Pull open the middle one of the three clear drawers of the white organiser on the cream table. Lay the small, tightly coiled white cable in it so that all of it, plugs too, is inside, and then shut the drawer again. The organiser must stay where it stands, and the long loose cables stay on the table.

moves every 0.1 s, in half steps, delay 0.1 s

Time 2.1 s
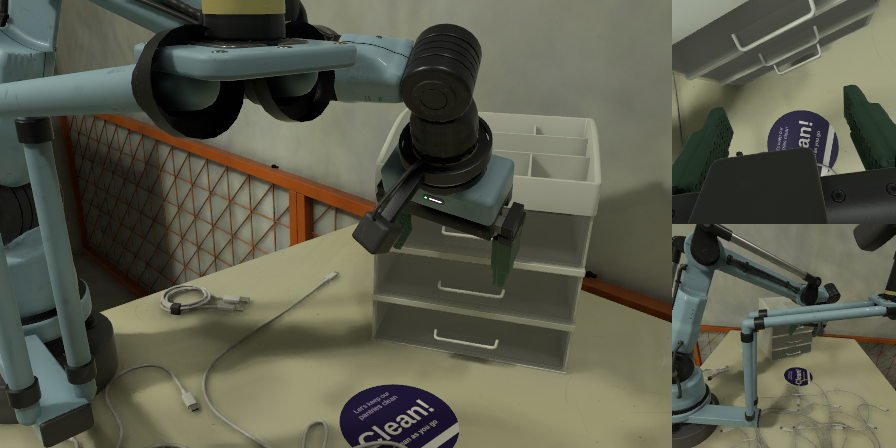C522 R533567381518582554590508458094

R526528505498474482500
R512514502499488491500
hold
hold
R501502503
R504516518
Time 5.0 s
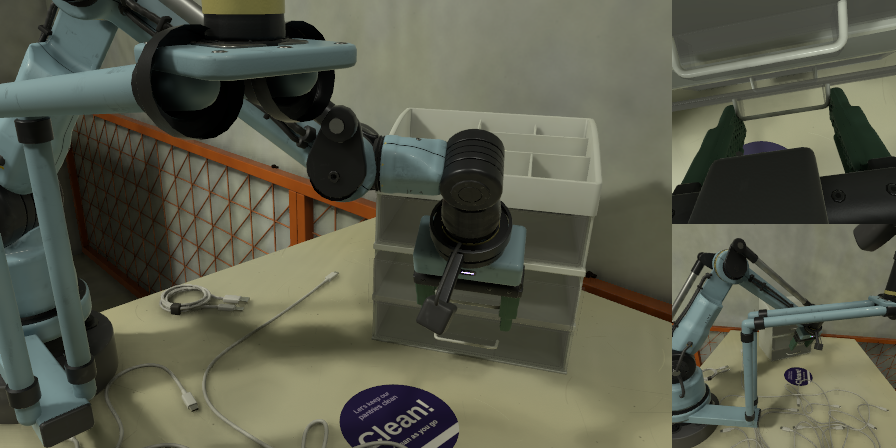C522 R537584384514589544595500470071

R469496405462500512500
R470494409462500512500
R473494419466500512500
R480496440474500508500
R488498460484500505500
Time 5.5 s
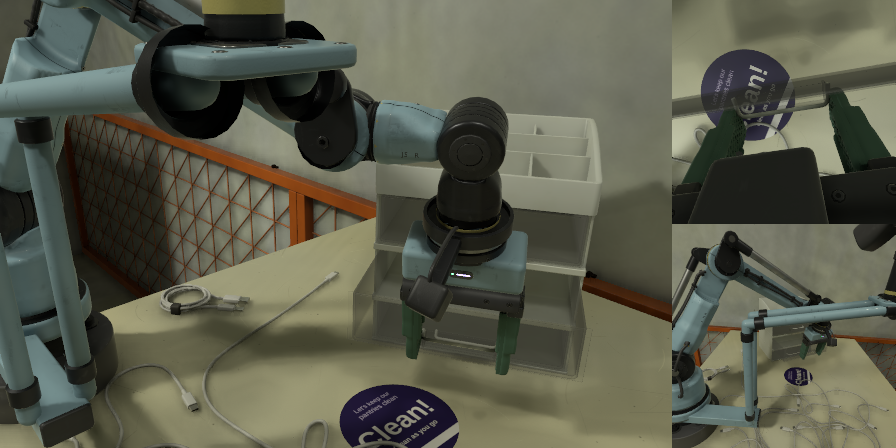C522 R530583365506598518595500470071

R493498478490500503500
R496500486495500502518
R498500495497502501500
hold
R500500500
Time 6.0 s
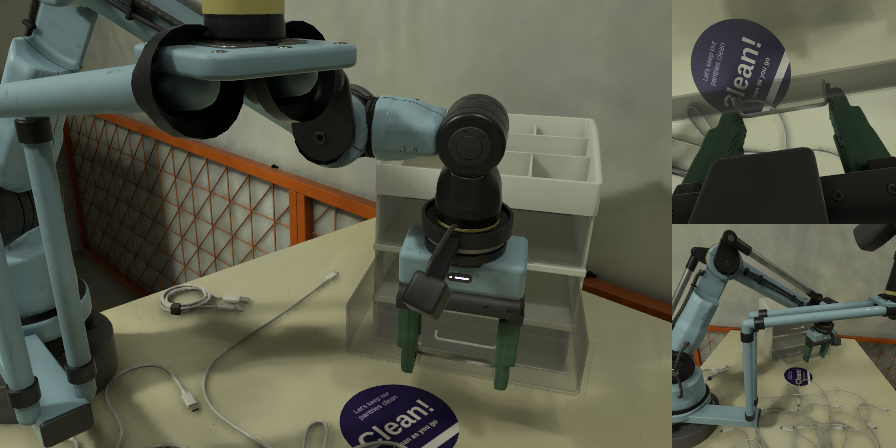C522 R529583362504599514595500470070

hold
hold
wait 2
R497476490
R493450485500498500500
R475424492500496500500
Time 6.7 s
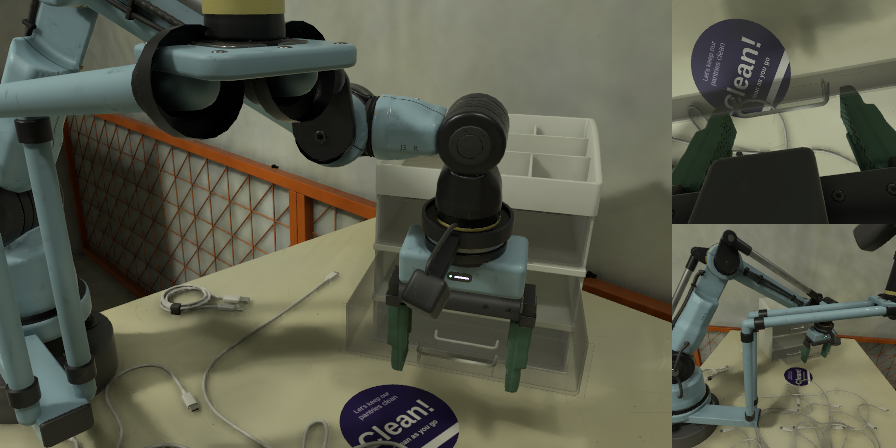C522 R529581361504599513595500469089

R458418511500492500500
R437436542502488501500
R423462571504484501460
R414488589506480502460
R412498595506478500460
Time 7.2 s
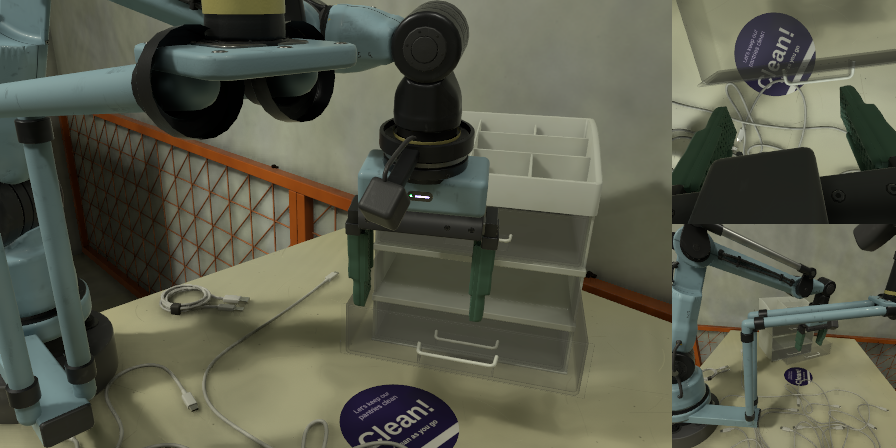C522 R516567368503599515597501477089

R413506593506476502460
R412508590506474502466
R410514590506472502500
R409518587508470503500
R407522584508466503500
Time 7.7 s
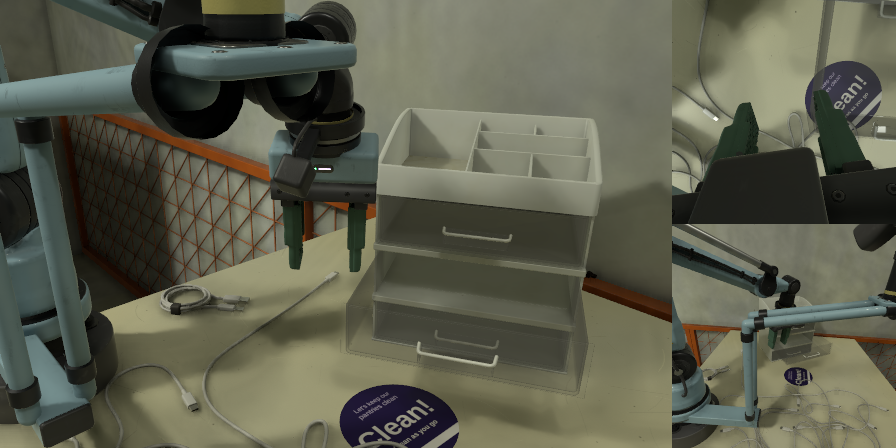C522 R496569389499598519600502498049

R406526582508464503500
R402530581508462503500
R404534575509460503500
R404538569511458504500
R409542562511456504500
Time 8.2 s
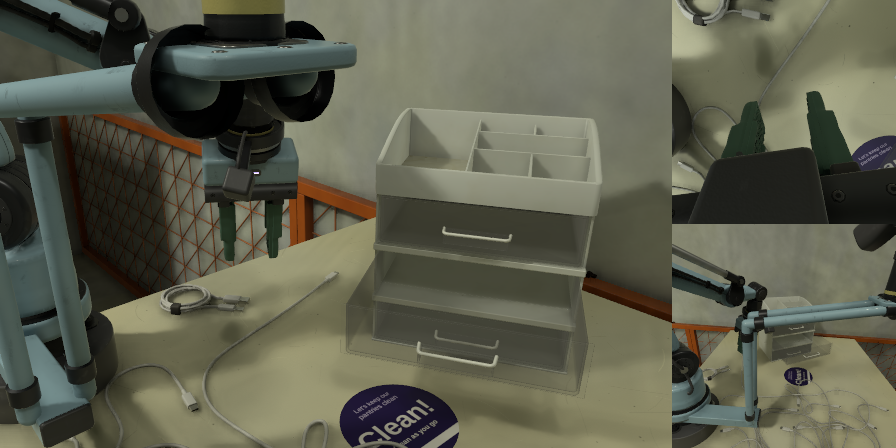C522 R474575408491597523596503527038

R412544554509456503500
R416544547510456501500
R423544539510460501500
R429542533509462503500
R445532523506470502500
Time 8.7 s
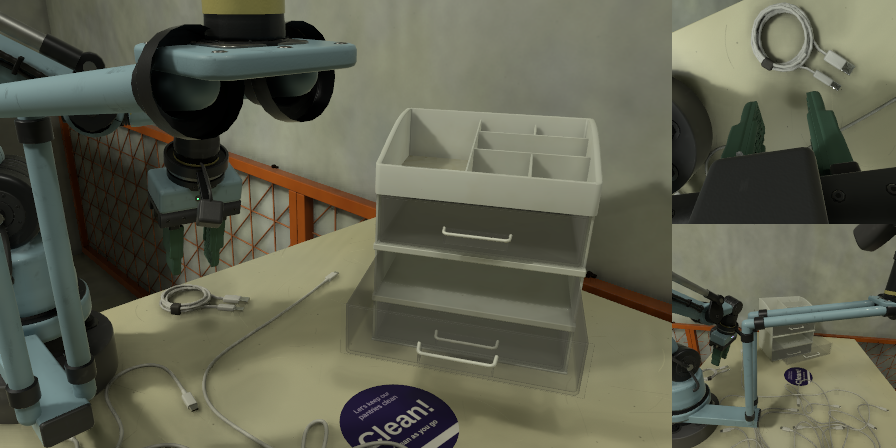C522 R454586419481595525581501558038

R463520515504480501500
R481510506504490501500
hold
hold
hold
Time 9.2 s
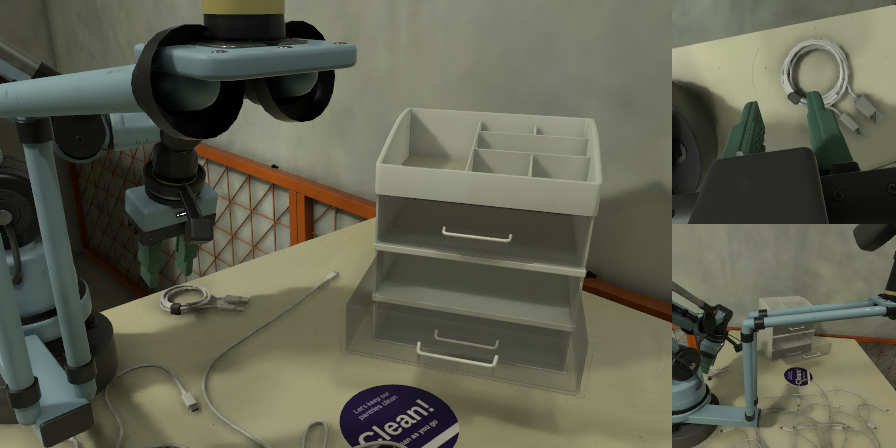C522 R447589421477594525574500568038

hold
hold
R494518513
R488536523
R486552527
R488556521
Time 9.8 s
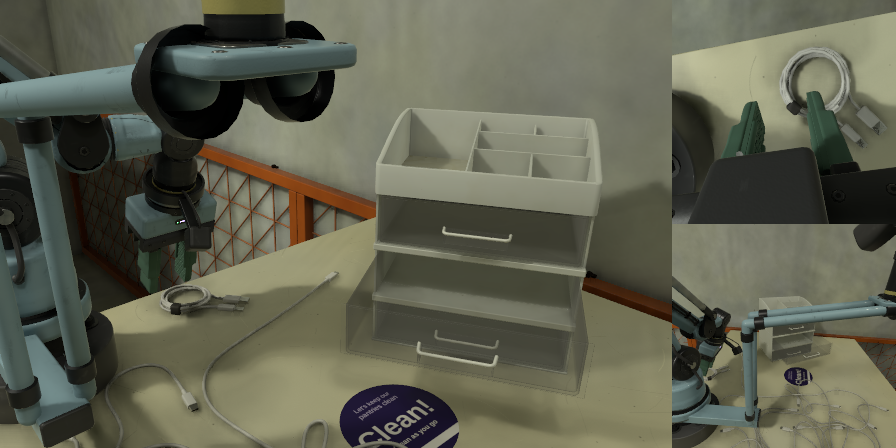C522 R446595424477594525574500568038

R492550512
R496540505
R497524501
R500512500
hold
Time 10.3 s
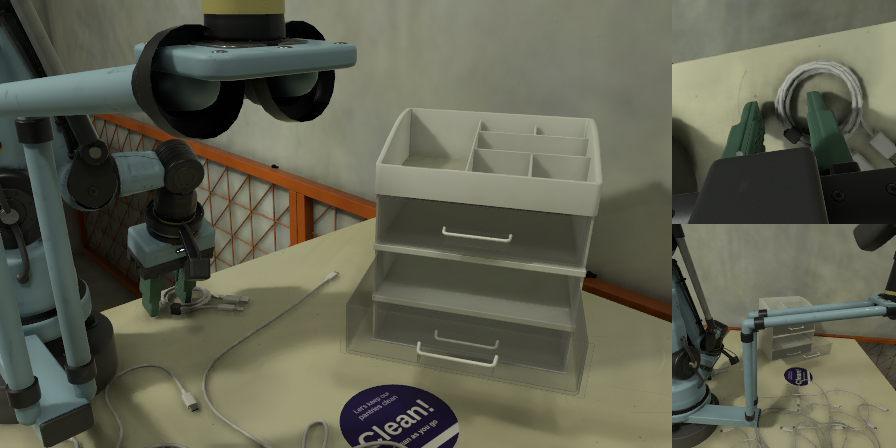C522 R445603426477594526574500568038

R500500500498500499462
hold
hold
hold
hold
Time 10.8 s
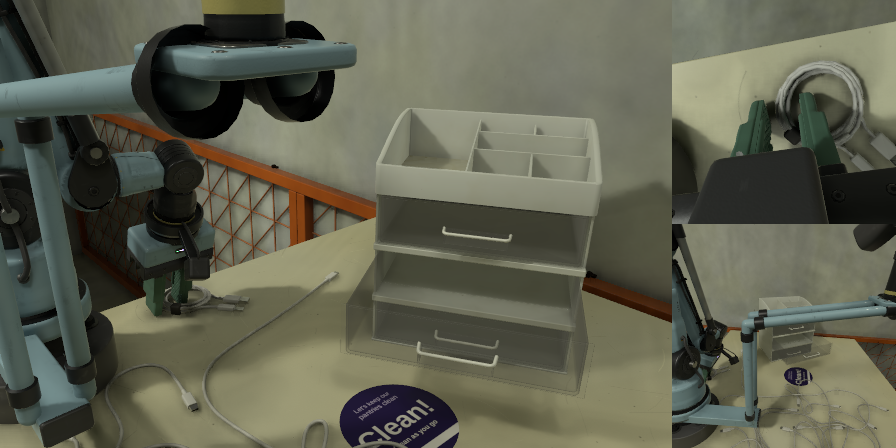C522 R445603426477594525574500568015

hold
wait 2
R503482499
R503462499
R508442494
R518434489
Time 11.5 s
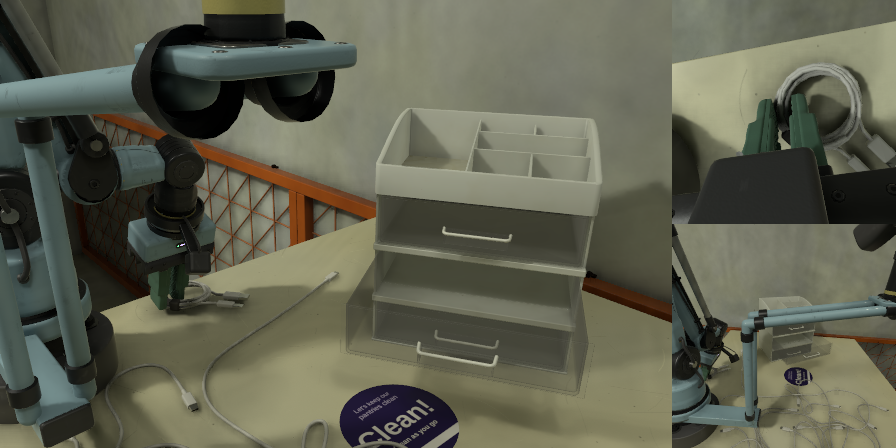C522 R445599426477594525574500568015

R526432486502500501500
R524444485
R519460488
R511480493
R505492498
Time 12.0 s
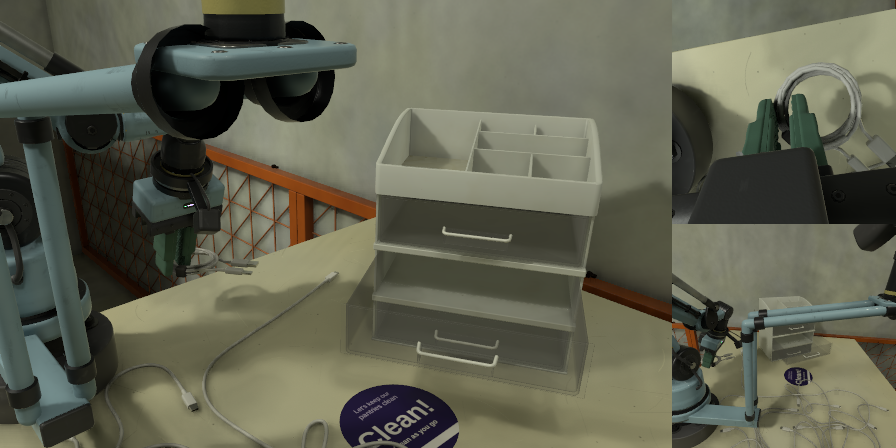C522 R450586423477594525574500568014

hold
hold
R517488489500508500500
R536474474500518500500
R558458454500532500500
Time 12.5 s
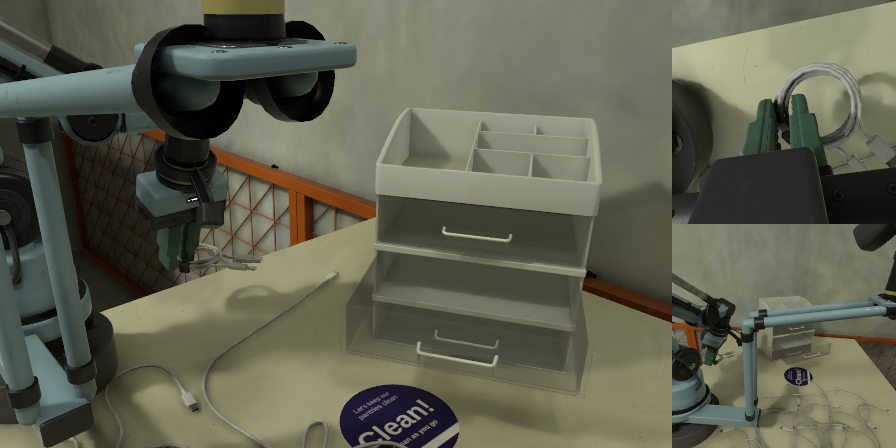C522 R453584421478594527577500564014

R571448442498538499500
R584446434498540499500
R591450432498536499500
R601458435500530500500
R606466437500526500500
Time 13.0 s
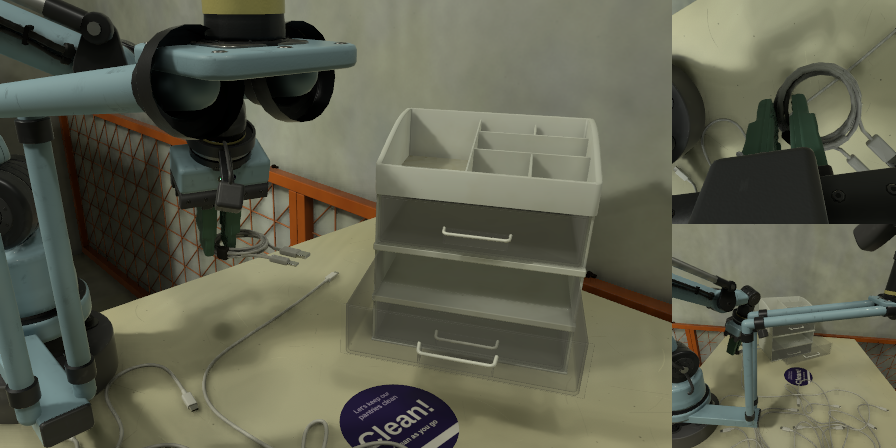C522 R472572407486594532592500539014

R611474441498520499500
R613480444498516499500
R616482445499514497500
R616486447501512498500
R616488447499510497500
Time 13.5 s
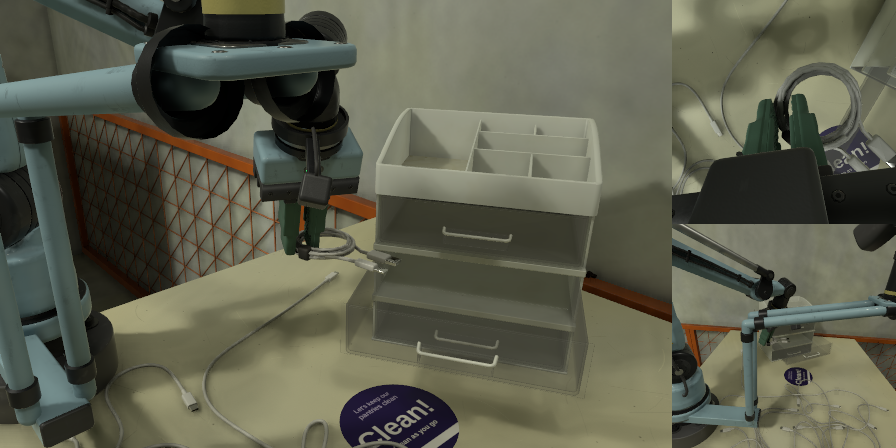C522 R498567394491594533596500527014

R612492450498508499500
R609502453498506499500
R601514459500506500500
R574538475
R549560492
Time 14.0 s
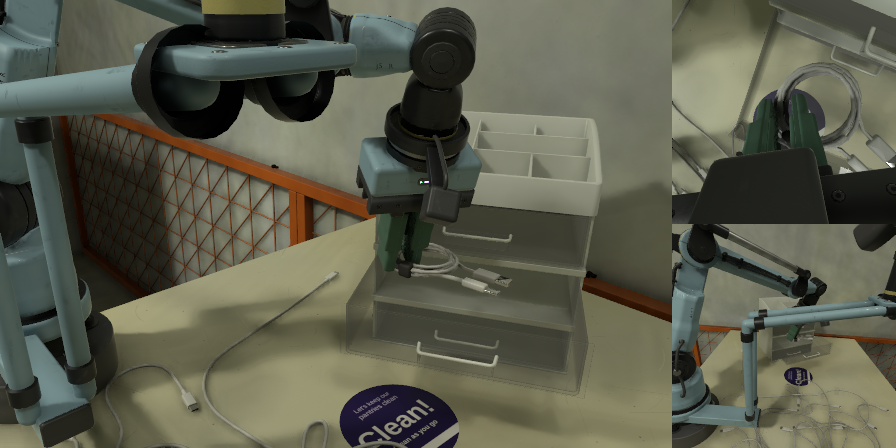C522 R522568383492594534598501522014

R523576506
R511576510
R504560508
R501544504
R499524502
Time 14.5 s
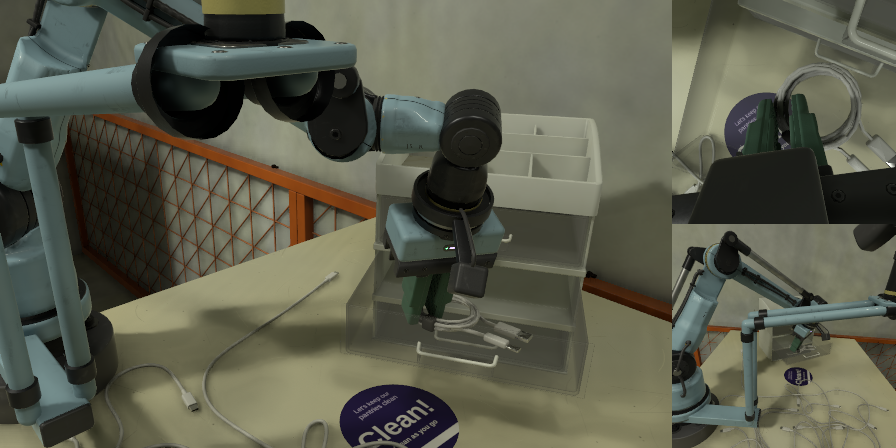C522 R525584385492594534598500522014

R500512500500502500515
hold
hold
R500500500
hold
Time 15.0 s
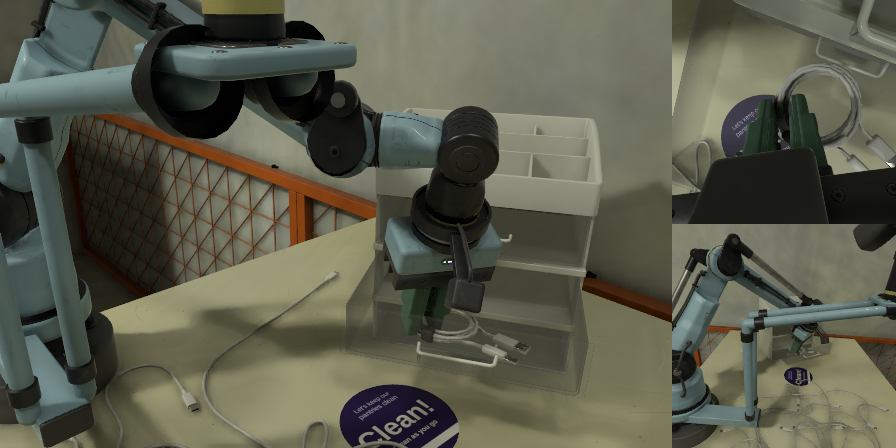C522 R525585385493594534598500521023

hold
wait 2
R501474498
R499444496
R497410484498502499500
R495400471498506499500
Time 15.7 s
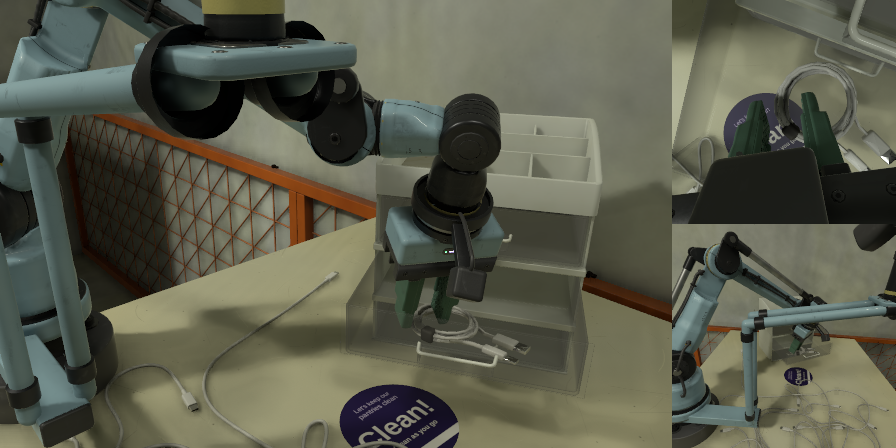C522 R525579384493594534598500521029

R501422449494518500500
R506460434487530500540
R510492429483540500540
R511504432483542500540
R513508439485542501540
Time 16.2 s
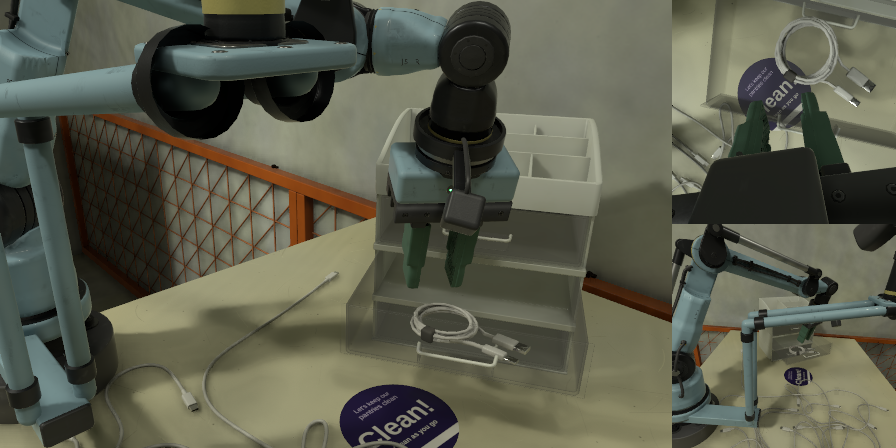C522 R526567371499596526600501501042

R513512445485540501540
R514530454485536501531
R511550462485532501500
R508556477491520501500
R503550491
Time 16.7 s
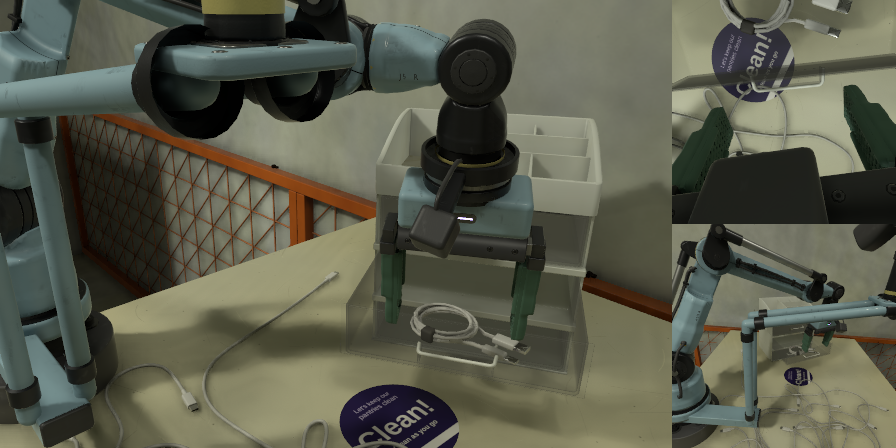C522 R528573360504599514596500471094

R501530498
hold
hold
hold
R503518510
R506534519501500498500
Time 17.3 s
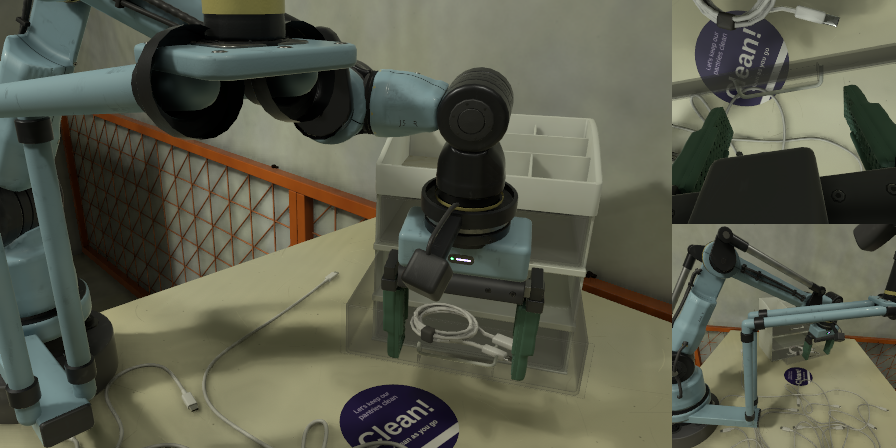C522 R529578359504599514595500470094

R511534536507500498500
R517520550514502496500
R523508569523500493500
R525504581531500490500
R527502588536500487500
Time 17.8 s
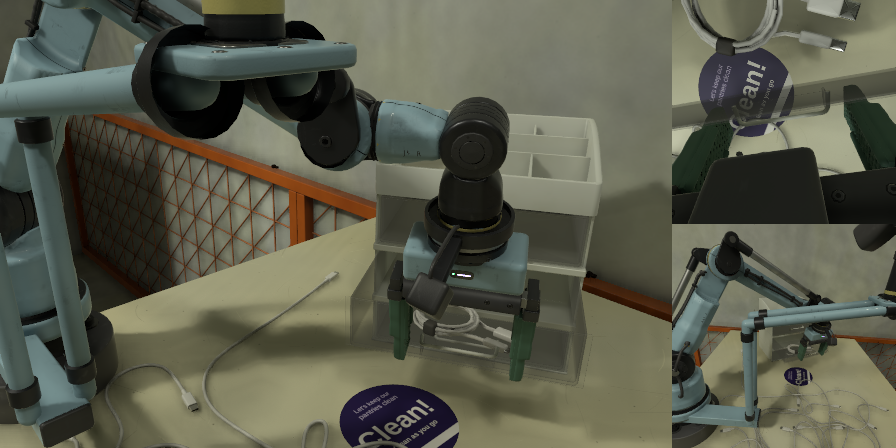C522 R532584370507597523595500469094

R529502588538500488500
R528500584536500489500
R524500572531500490500
R518500557524500491500
R513500541517500493500
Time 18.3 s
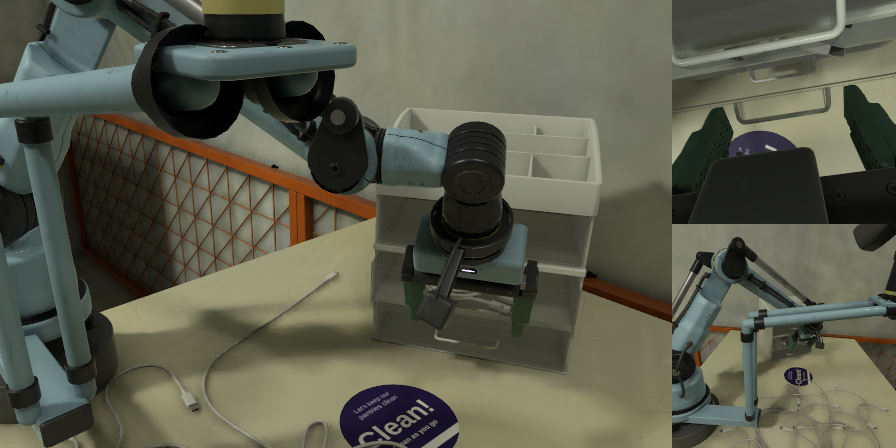C522 R538584389516586549595500469094

R510500531512500496500
R509502524510500497500
R506500515
hold
R499500502
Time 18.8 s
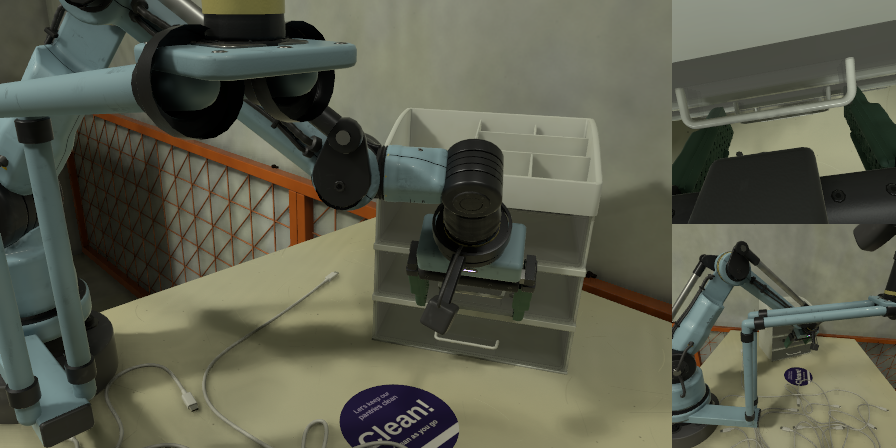C522 R540584395518581556595500469094

hold
hold
R496478486
R491456470
R485432452
R482424447
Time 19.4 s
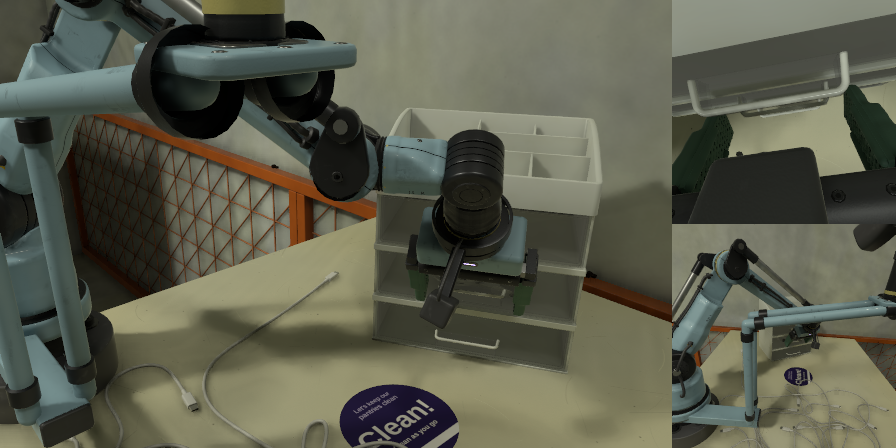C522 R539579392518581556595500469094

R485432452
R489450464
R493474483
hold
hold
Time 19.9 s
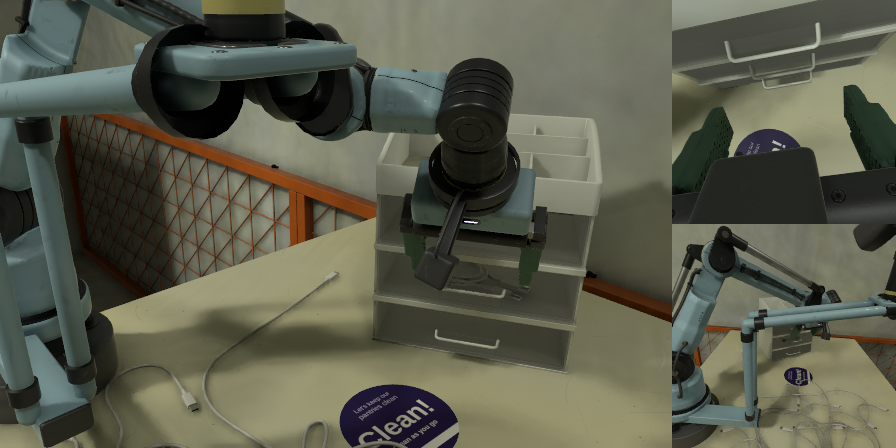C522 R536567384518581556595500469094

hold
hold
hold
hold
hold
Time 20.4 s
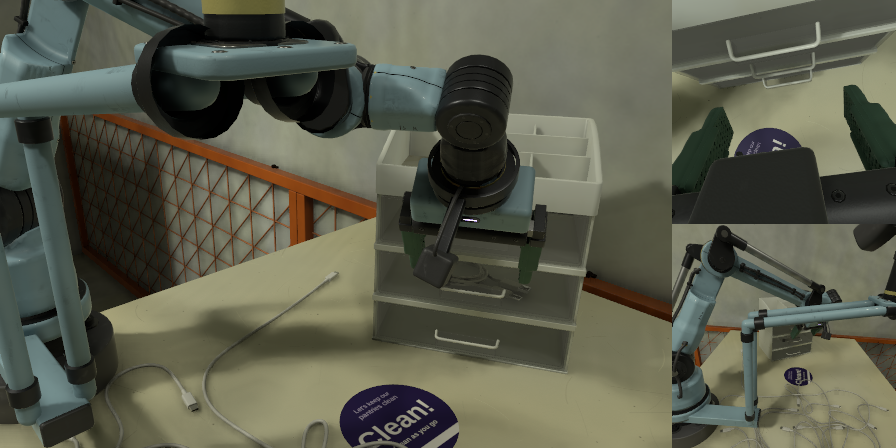C522 R536567384518581556595500469094

hold
hold
hold
hold
hold
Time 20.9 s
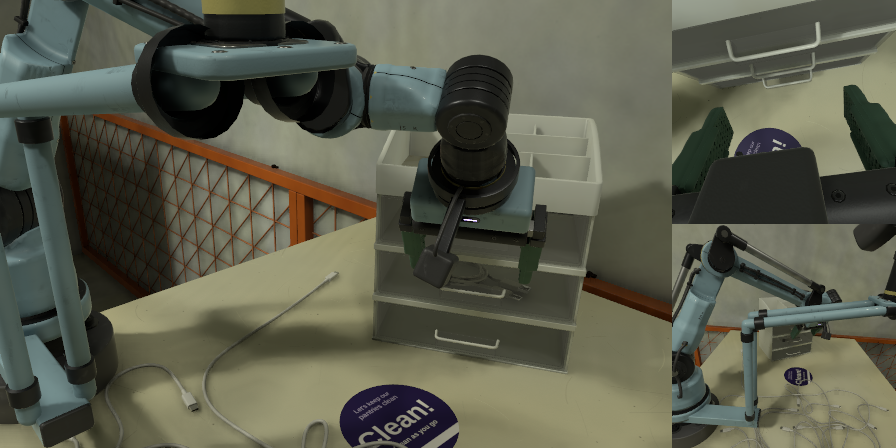C522 R536567384518581556595500469094

done
